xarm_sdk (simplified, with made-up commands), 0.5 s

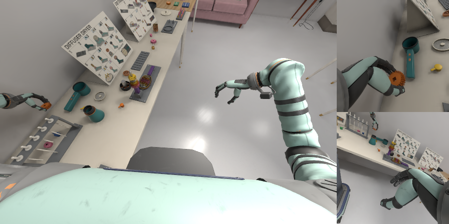R 402 -223 203, -22 16 -96, 57 82 1, 48, tips 13 9 104, 18 69 105, 3 70 105. L 356 679 120, -2 -23 -97, -88 -46 13, 42, tips 13 -11 105, 18 -65 105, 4 -66 105. Base. Camera 95 6 629, 46 3 -89, 7 -100 0
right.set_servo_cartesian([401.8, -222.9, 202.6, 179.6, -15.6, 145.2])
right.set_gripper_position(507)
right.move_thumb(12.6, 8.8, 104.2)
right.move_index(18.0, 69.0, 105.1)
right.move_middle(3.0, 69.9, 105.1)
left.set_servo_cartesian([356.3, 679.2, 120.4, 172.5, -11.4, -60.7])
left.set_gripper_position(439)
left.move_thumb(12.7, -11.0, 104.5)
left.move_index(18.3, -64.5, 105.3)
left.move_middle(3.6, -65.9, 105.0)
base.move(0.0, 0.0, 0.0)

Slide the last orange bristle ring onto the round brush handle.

right.set_servo_cartesian([401.7, -223.1, 202.4, 179.6, -15.7, 145.2])
right.set_gripper_position(509)
right.move_thumb(12.7, 8.9, 104.2)
right.move_index(18.0, 69.2, 105.1)
left.set_servo_cartesian([400.0, 578.0, 168.2, 162.9, -11.6, -72.0])
left.set_gripper_position(286)
left.move_thumb(13.9, -31.3, 100.5)
left.move_index(17.6, -51.6, 103.0)
left.move_middle(3.8, -56.8, 103.4)
base.move(-0.1, 0.1, 0.0)
